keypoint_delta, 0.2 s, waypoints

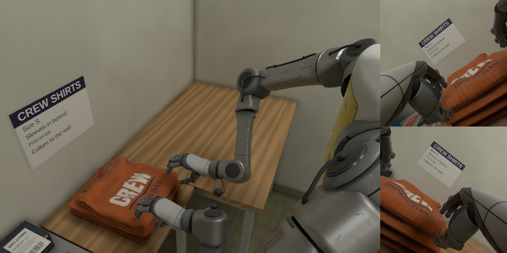R -51 748 767, -58 77 25, -71 -63 31, 49, tips 13 19 134, 25 83 135, 6 84 135, -11 84 131. L -127 747 585, -58 77 26, 71 63 -31, 49, tips 13 -19 134, 24 -84 136, 6 -84 135, -11 -84 131. Base. Camera 854, 0 56 83, 100 0 0

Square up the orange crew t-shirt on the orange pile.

R502508498495500503492489504t500500500i500500500m500500500r500500500 L502509499489493504498495500t500500500i500500500r500501500 B500500500
